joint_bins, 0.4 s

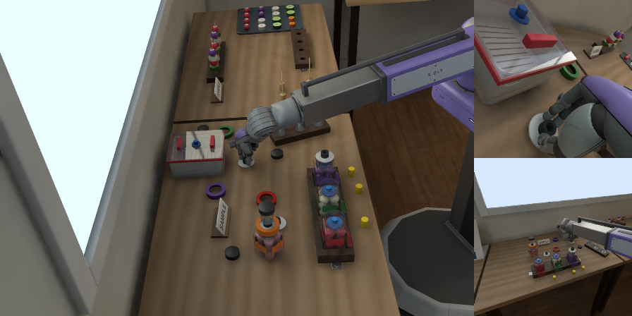R joints 4 84 207 -37 -81 88, 753 -151 25, 0 0 -100, 6 -100 0, 16, tips 15 31 123, 24 62 123, 6 63 123, -9 32 78, -18 32 70. Torso joints 684. Base. Camera 1130 1054 1071, -21 -74 -64, -93 34 -9

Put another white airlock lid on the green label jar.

128 128 128 128 128 128 2 129 141 122 127 125 127 128 123 126 128 127 125 129 127 124 128 128 128 128
